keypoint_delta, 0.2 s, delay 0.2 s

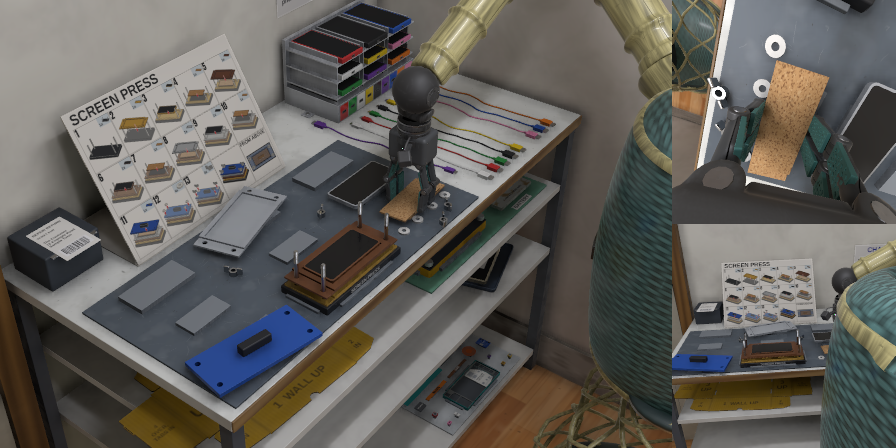R 144 1075 1560, 0 100 0, -83 0 55, 57. Base. Camera 1107, 0 59 81, 100 0 0

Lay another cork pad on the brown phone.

R493466490492500504509500494 B500500500
